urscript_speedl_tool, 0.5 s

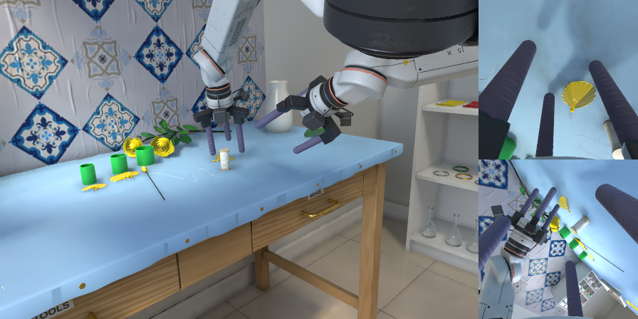R 91 189 872, -57 50 65, 51 84 -19, 116. L -47 269 1027, 7 95 29, 85 10 -52, 76. Camera 296, -2 29 96, 100 5 0

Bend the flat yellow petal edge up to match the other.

speedl(in_tool([0.000, 0.000, 0.000, 0.00, 0.00, 0.00]), a=5) # right
rq_move(0) # right
speedl(in_tool([-0.011, -0.011, -0.100, 0.00, 0.00, 0.01]), a=5) # left
rq_move(77) # left
